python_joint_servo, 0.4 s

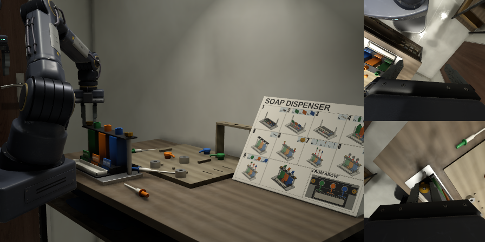R joints -51 62 -49 77 26 63 156, 525 -6 933, 0 0 -100, 49 -87 0, 26. L joints -25 -8 -8 110 -20 85 20, 311 231 1123, 0 0 -100, 0 100 0, 110. Torso joints 518. Base. Camera -790 -903 1192, 92 37 -16, 37 -93 0
right.servo_j([-0.898, 1.086, -0.858, 1.339, 0.458, 1.101, 2.729])
right.gripper.move(0.026)
left.servo_j([-0.432, -0.140, -0.146, 1.916, -0.357, 1.475, 0.343])
left.gripper.move(0.110)
torso.move(0.518)
base.move(0.000, 0.000, 0.000)

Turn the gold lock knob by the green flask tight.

right.servo_j([-0.903, 1.092, -0.869, 1.336, 0.468, 1.107, 2.780])
right.gripper.move(0.041)
base.move(0.000, 0.000, 0.001)
